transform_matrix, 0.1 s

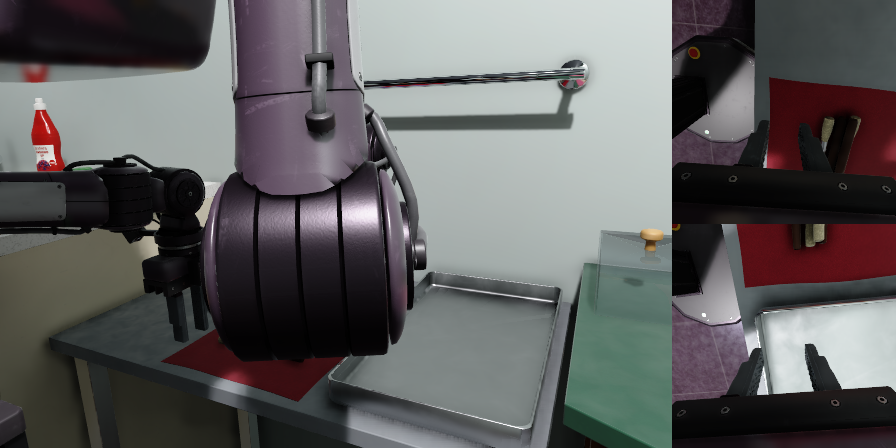R 323 -151 832, 0 0 -100, 100 -3 0, 46. L 299 122 777, 0 0 -100, 100 -3 0, 32. Base. Camera -218 -392 1104, 86 44 -25, 44 -90 -4
right matrix: 0.031 1.000 0.001 0.323 1.000 -0.031 0.002 -0.151 0.002 0.001 -1.000 0.832; gripper: 0.046
left matrix: 0.033 0.999 -0.002 0.299 0.999 -0.033 -0.005 0.122 -0.005 -0.002 -1.000 0.777; gripper: 0.032
base: 0.000 0.000 0.000

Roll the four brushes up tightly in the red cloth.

left matrix: 0.032 0.999 -0.002 0.296 0.999 -0.032 -0.002 0.126 -0.003 -0.002 -1.000 0.777
